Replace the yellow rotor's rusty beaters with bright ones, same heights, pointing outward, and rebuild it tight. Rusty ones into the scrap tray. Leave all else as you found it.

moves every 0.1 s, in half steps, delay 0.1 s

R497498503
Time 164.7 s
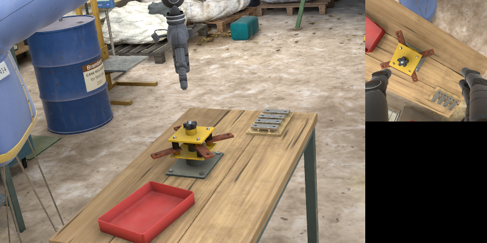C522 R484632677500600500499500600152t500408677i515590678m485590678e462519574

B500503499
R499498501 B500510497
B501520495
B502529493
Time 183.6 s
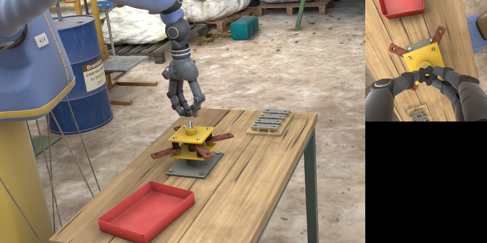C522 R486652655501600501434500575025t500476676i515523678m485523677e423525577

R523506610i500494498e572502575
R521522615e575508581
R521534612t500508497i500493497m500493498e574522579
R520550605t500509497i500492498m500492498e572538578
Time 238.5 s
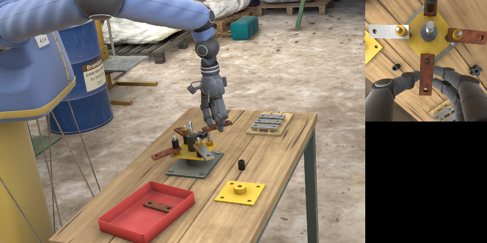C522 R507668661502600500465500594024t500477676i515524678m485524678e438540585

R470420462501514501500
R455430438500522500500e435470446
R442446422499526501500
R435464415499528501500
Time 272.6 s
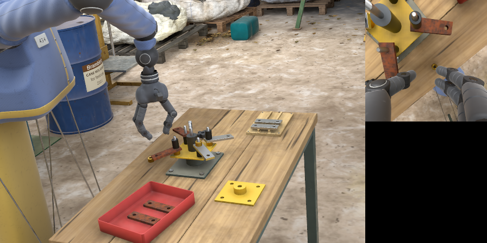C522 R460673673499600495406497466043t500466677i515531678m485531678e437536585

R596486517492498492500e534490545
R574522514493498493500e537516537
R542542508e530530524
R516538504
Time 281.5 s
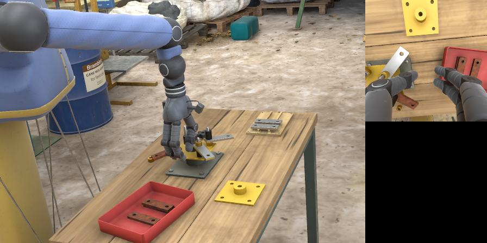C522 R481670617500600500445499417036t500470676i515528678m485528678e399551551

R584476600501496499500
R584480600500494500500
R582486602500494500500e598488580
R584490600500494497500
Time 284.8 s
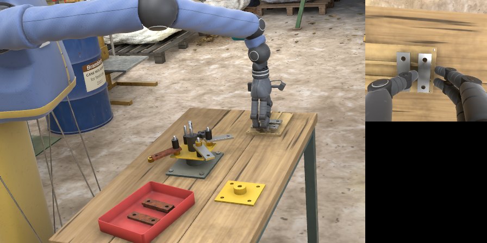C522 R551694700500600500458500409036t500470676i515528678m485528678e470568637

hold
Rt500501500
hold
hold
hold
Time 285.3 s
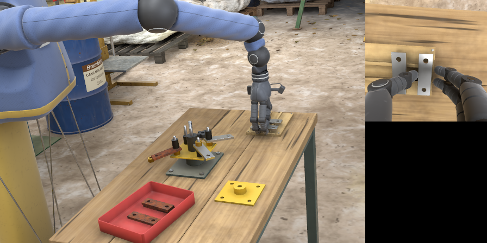C522 R551695699500600500458500409035t500471676i515528678m485528678e470568636

hold
R499496504
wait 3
Rt500508500i500491500m500491500
Rt500502499i500498499m500498499
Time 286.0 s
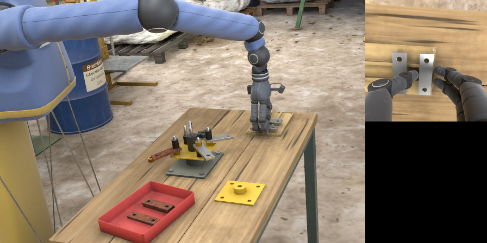C522 R551695699500600500458500409032t500472676i515527678m485527678e470568637

Rt500508498i500493498m500493498
Rt500514495i500490496m500490496
Rt500519493i500485495m500486495
hold
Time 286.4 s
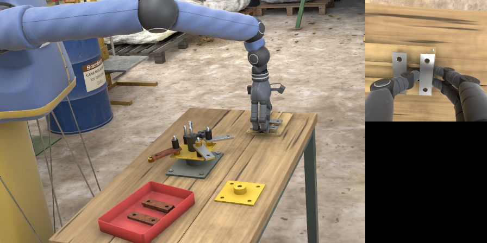C522 R551695699500600500458500409025t500476676i515523677m485524677e470568637

R499486501t500519493i500484495m500484495
R497468500
R487440499500502500500
R470410493500508500500
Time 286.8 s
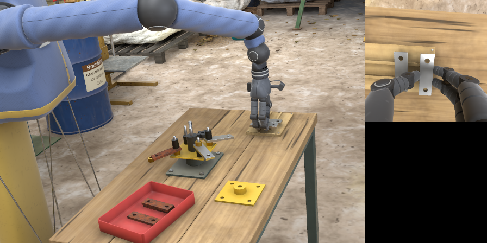C522 R550689699500600500457500410024t500476676i515523677m485523677e469564634

R446400486499516501500e477440452
R425406479499522501500e469432441
R409426475499528501500e462428436
R400442470500532503500e457450427
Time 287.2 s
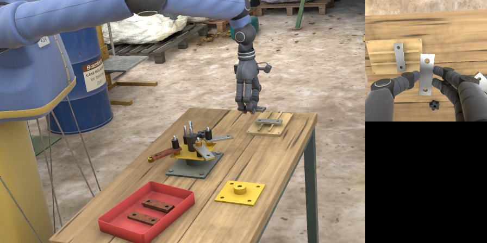C522 R535670694501600500443500418024t500476676i515523677m485523677e462548620

R395454469500532503500e455464424
R394464468500532503500e452452432
R390472469500534503500e452462435
R387478469500534503500e452484429
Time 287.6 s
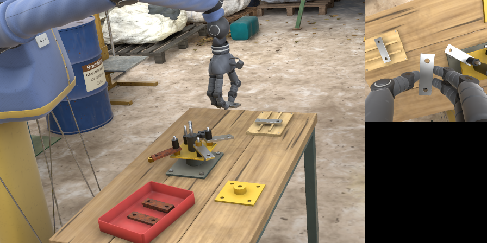C522 R516663687501600500427501431024t500476676i515523677m485523677e454541608

R387486466500534503500e450500425
R387492466500534503500e450506428
R390502469500534503500e453512434
R392510469500534503500e455518438
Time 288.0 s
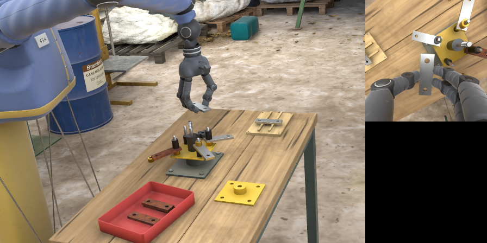C522 R492660679501600500412501452024t500476676i515523677m485523677e443538592

R418522477500526503500e467522453
R456532490500512503500
R486530500
hold
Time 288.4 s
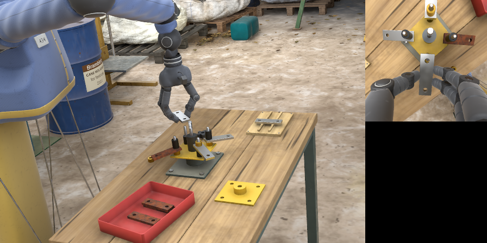C522 R478666675501600500406501466024t500476676i515523677m485523677e437542582

R500500503
hold
hold
R496498504497500500500
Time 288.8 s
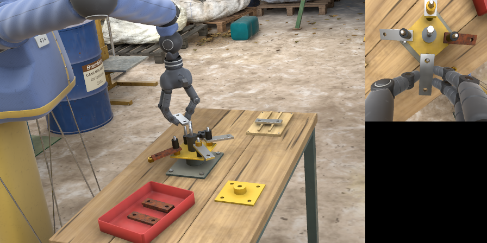C522 R478667675500600500406500466024t500476676i515523677m485523677e437543583

R496500507493500499500
R496502507
R497504506
R497510503
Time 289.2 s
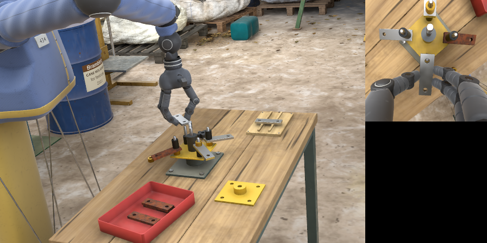C522 R477668675501600497406500466024t500476676i515523677m485523677e439543585

R499514501
R499508501
hold
hold
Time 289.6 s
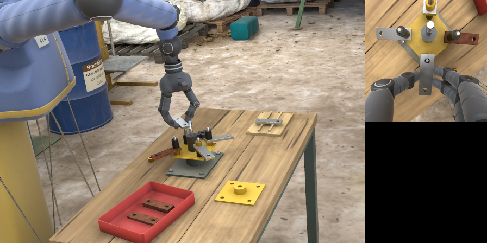C522 R477671675500600497406499466024t500476676i515523677m485523677e440545585

R497514503
R499530501
R499534501
R497528503
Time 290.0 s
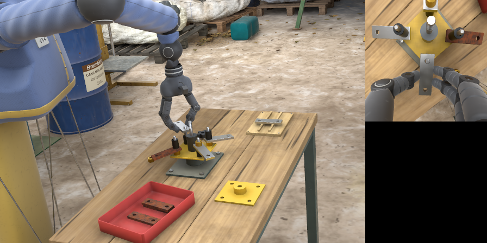C522 R477676675500600497406499466024t500476676i515523677m485523677e441549585

R497514503
hold
R497496503
hold
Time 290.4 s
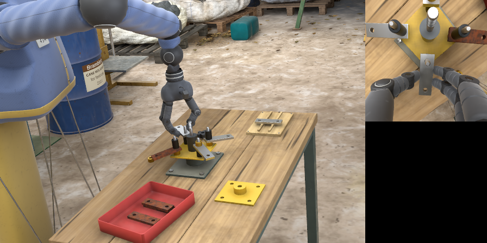C522 R477679675501600497406500466024t500476676i515523677m485523677e442550586

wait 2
Rt500510497i500492498m500492498
R499494501t500499500i500499500m500499500
Rt500499500i500501500m500501500
Rt500498500i500503500m500503500
Rt500497500i500504500m500504500
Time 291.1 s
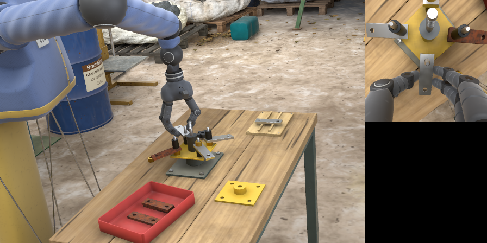C522 R477679675501600497406500466028t500474676i515524678m485524678e441550585

hold
hold
Ri500501500m500501500
Rt500499500i500501500m500501500
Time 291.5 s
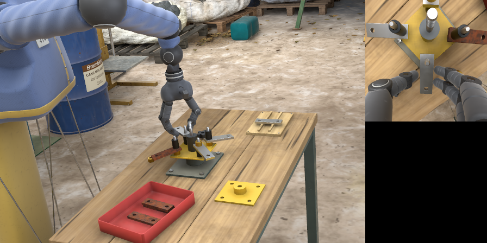C522 R477678675501600497406500466034t500471676i515528678m485528678e441550585

Ri500501500
R497488503t500499500i500501500m500501500e497490500
R493472501t500499500i500501500m500501500
R469456500
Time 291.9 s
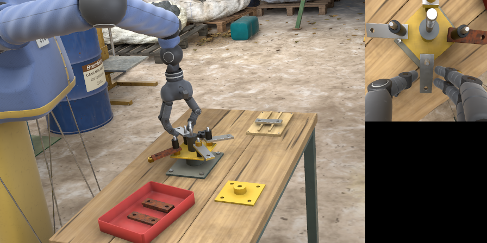C522 R477677675501600497406500466036t500470676i515529678m485529678e441548585

R431452493503500500500t500499500
R401470486
R388508482503500503500e456514451
R402548487503500503500e472538460
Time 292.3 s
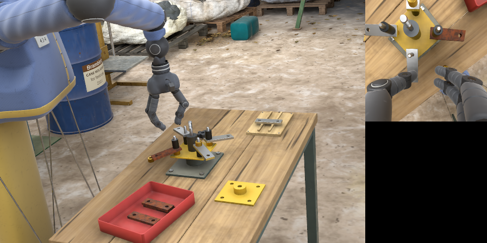C522 R461670672501600499406501466037t500469676i515529678m485529678e432546576

R428582493e491562475
R458586497e503566486
R483564500e504550493
R494534503
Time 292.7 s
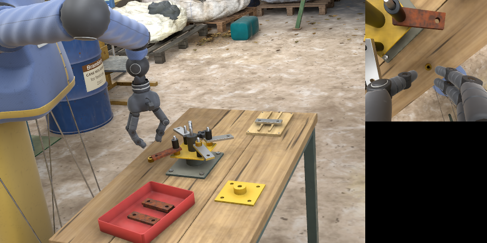C522 R448686670500600500406500466038t500469676i515529678m485529678e433558574

R497510503
hold
hold
R499498501
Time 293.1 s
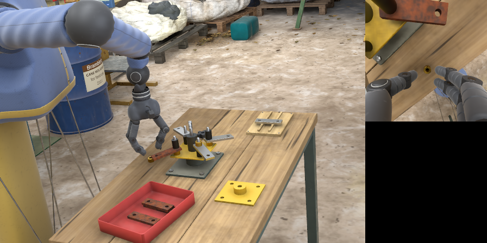C522 R447689670500600500406500466038t500469676i515529678m485529678e433559574

R499504501i500499500m500499500
R499514501t500506499i500495499m500495499
R500522503t500503500i500497500m500497500
R500524503t500505499i500496499m500496499
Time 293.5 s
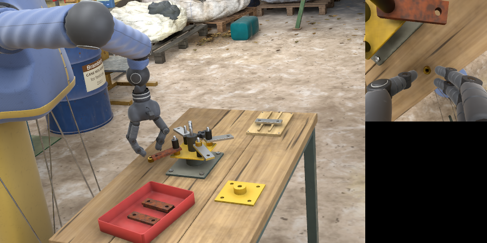C522 R448691670500600500406500466036t500470676i515528678m485528678e433560574

R497526503t500511497i500491498m500491498
R497526503t500502500i500498500m500498500
R499518501t500506499i500495499m500495499
R499508501t500495502i500504501m500504501
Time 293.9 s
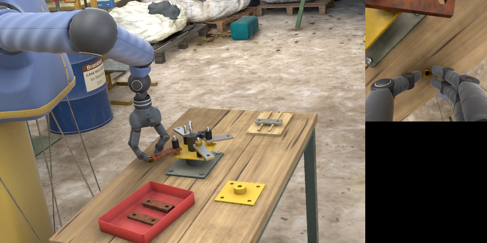C522 R448698670500600500406500466021t500478675i515521677m485522677e435566575

hold
Ri500504501m500504501
Rt500496501m500502501
Rt500507501i500492501m500493501
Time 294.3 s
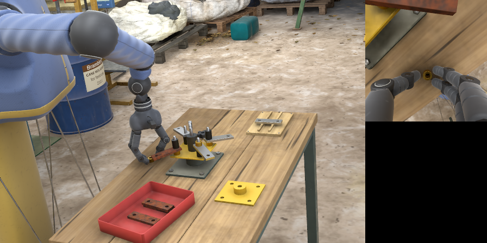C522 R448699670500600500406500466027t500475676i515525678m485525678e434566575

Rt500510500i500489500m500489500
Rt500505500i500496500m500496500
Rt500509497i500493498m500493498
Rt500515493i500488495m500488495
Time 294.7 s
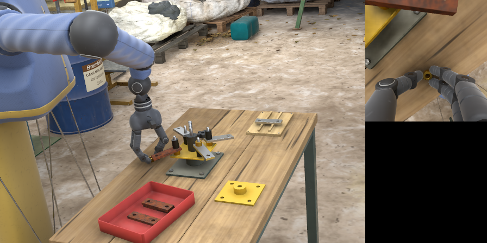C522 R448698670500600500406500466013t500482676i515517678m485518678e434566575

Rt500521491i500483494m500483494
R499486504t500518492
R500468503
R504438501e486452492
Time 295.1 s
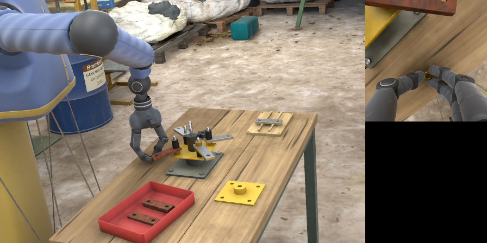C522 R448697670500600500406500466007t500486675i515515678m485515677e434566575

R510404501t500516493i500486494m500487495e479430490
R524384501e473420490
R544382499500498503500e472422492
R568392494499500504500t500515494e482430501
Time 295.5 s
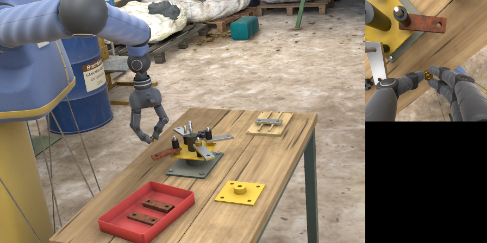C522 R452676670500600500406500466007t500486675i515515677m485515677e431552574

R589408493497500506500i500487495m500488495e496444513
R603440493497500506500e511442531
R613474491499500504500t500515493e524448544
R592504493497500503500t500514494i500488495e530478538
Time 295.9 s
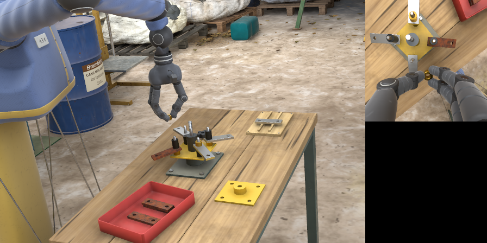C522 R475660668496600499406496465007t500485675i515515677m485515677e432534580

R544528496
R508530500
R497514500t500513494m500489496
hold
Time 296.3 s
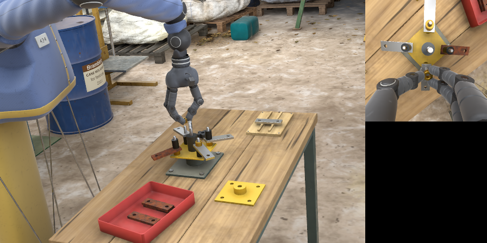C522 R481665667495600498406494465007t500485675i515515677m485515677e435536583

hold
R499498504
hold
hold
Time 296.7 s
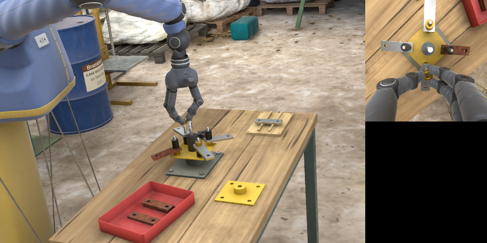C522 R481665667495600498406495465007t500485675i515515677m485515677e435536583

R497498503
hold
hold
R500498503
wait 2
R499502501
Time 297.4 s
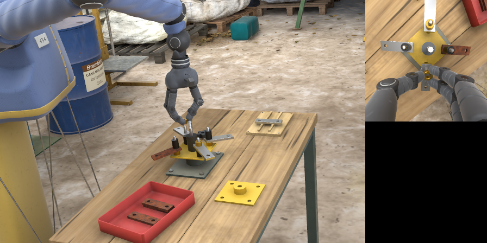C522 R481665667495600498406495465007t500485675i515515677m485515677e435537583

R500508503
R500514503
R499518501
R497512503
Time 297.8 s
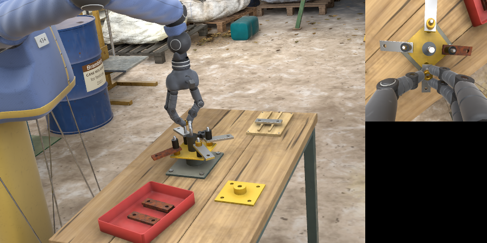C522 R482667667495600498406495465007t500485675i515515677m485515677e436538583

R497502503
hold
hold
hold
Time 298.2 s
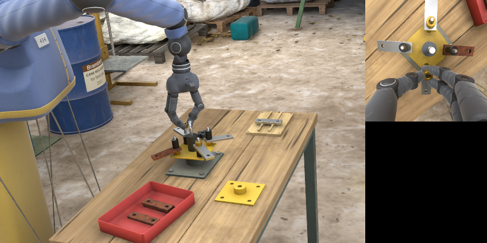C522 R481669667495600498406495465007t500485675i515515677m485515677e436539583

R497508503
R497520503
R500522503
R500518503
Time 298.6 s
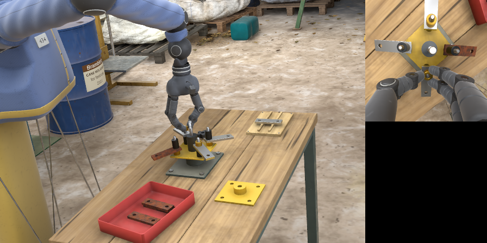C522 R481672667495600498406495465007t500485675i515515677m485515677e437541583

R497510503
hold
hold
hold
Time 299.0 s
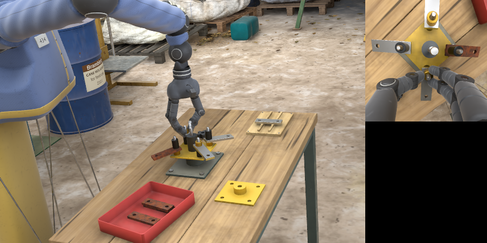C522 R481674667495600498406495465007t500485675i515515677m485515677e438543584

hold
Rt500509496i500492497m500492497
R499496504t500503499i500498499m500498499
Rt500499500i500501500m500501500
Rt500498500i500502500m500502500
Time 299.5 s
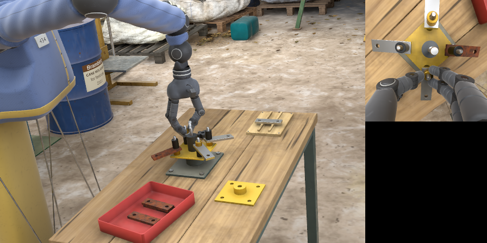C522 R481674667495600498406495465009t500485676i515516678m485516678e438542584

Rt500497500i500503500m500503500
Rt500495500i500504500m500504500
Rt500492500i500508500m500508500
Ri500509500
